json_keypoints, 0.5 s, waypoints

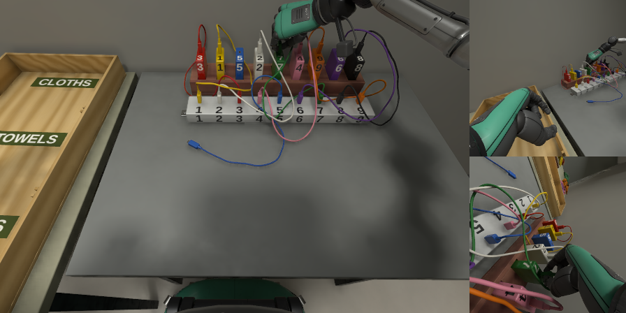R 713 -126 126, 55 1 -84, 1 100 2, 0, tips 11 43 122, 15 60 126, 7 45 63, -10 43 56, -22 41 51. L 340 399 194, 16 -55 -82, -96 11 -27, 13, tips 15 -28 124, 15 -67 125, 6 -44 74, -10 -40 66, -21 -39 59. Base. Head 0 48. Camera 137 1 463, 56 0 -83, 0 -100 0
{"right": {"points": [647.5, -126.7, 226.4, 713.0, -135.5, 125.8, 713.2, -115.5, 126.2], "thumb": [10.6, 42.5, 121.7], "index": [15.5, 59.8, 125.9], "middle": [6.8, 45.0, 62.9], "ring": [-9.9, 43.4, 56.2], "little": [-22.4, 41.3, 50.6]}, "left": {"points": [320.0, 465.6, 291.7, 324.2, 401.1, 189.3, 355.3, 397.5, 198.0], "thumb": [14.8, -27.5, 124.4], "index": [15.3, -66.6, 125.1], "middle": [6.4, -43.5, 74.1], "ring": [-9.8, -40.4, 65.8], "little": [-21.0, -39.4, 59.2]}, "base": [0.0, 0.0, 0.000], "head": [-0.001, 0.836]}

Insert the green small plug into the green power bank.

{"right": {"points": [649.8, -126.4, 224.4, 713.7, -136.7, 122.8, 713.9, -116.7, 122.9], "thumb": [15.7, 42.4, 120.8], "index": [17.5, 50.8, 121.9], "middle": [5.8, 44.0, 66.9], "ring": [-9.9, 42.4, 60.2], "little": [-21.4, 40.3, 53.6]}, "left": {"points": [323.0, 464.6, 291.4, 326.9, 400.2, 188.9, 358.0, 396.6, 197.5], "thumb": [14.9, -27.6, 124.4], "index": [15.1, -66.3, 125.0], "middle": [6.4, -43.6, 74.3], "ring": [-9.8, -40.3, 64.9], "little": [-21.4, -39.3, 58.6]}, "base": [0.0, -0.1, 0.000], "head": [-0.003, 0.833]}
